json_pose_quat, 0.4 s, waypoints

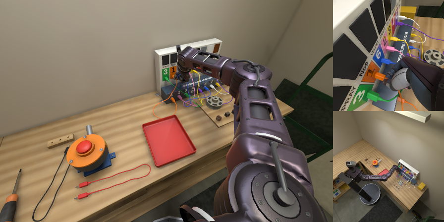R 600 -481 131, 64 29 -71, -17 -85 -49, 0, tips 12 36 103, 13 50 105, 5 37 55, -8 34 49, -18 34 44. Base. Head -37 46. Camera 111 -53 546, 56 -41 -72, -60 -80 0
{"arm": {"position": [0.600, -0.481, 0.131], "rotation": [0.214, -0.910, 0.165, -0.315], "gripper": 0.000, "thumb": [0.012, 0.036, 0.103], "index": [0.013, 0.050, 0.105], "middle": [0.005, 0.037, 0.055], "ring": [-0.008, 0.034, 0.049], "little": [-0.018, 0.034, 0.044]}, "base": [0.000, 0.000, 0.000], "head": [-0.644, 0.803]}

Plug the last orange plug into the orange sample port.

{"arm": {"position": [0.612, -0.476, 0.133], "rotation": [0.217, -0.909, 0.160, -0.318], "thumb": [0.015, 0.049, 0.097], "index": [0.017, 0.031, 0.097], "middle": [0.005, 0.037, 0.054], "ring": [-0.008, 0.035, 0.047], "little": [-0.018, 0.034, 0.043]}, "base": [0.000, 0.000, -0.001]}
